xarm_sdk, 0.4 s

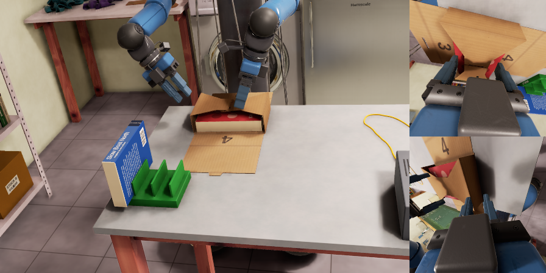R 428 -106 83, 2 55 -83, -3 -83 -55, 28. L 447 74 82, -1 -34 -94, 100 -2 0, 88. Base. Camera 1681 292 700, -83 -23 -51, -19 97 -13
right.set_servo_cartesian([428.0, -106.5, 82.7, -146.6, 0.1, -1.8])
right.set_gripper_position(250)
left.set_servo_cartesian([446.7, 73.9, 81.9, -179.8, 20.0, 88.7])
left.set_gripper_position(794)
base.move(0.0, 0.0, 0.0)

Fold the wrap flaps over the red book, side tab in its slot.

right.set_servo_cartesian([412.5, -184.2, 68.7, -133.1, -0.1, -2.2])
left.set_servo_cartesian([446.9, 49.5, 77.6, -179.8, 4.4, 88.7])
base.move(0.0, 0.2, 0.0)
